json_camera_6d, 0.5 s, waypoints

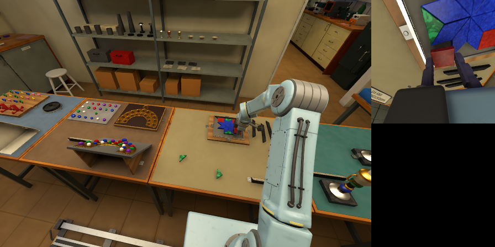R 314 52 861, 3 61 79, 16 -78 60, 38. Base. Camera 702, 0 -71 -71
{"arm": {"position": [0.314, 0.052, 0.861], "rotation": [-0.986, -0.113, 0.123, 0.164, -0.782, 0.602], "gripper": 0.038}, "base": [0.000, 0.000, 0.000]}

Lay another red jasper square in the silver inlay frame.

{"arm": {"position": [0.313, 0.059, 0.868], "rotation": [-0.986, -0.114, 0.124, 0.166, -0.782, 0.600], "gripper": 0.028}, "base": [0.000, 0.000, 0.000]}
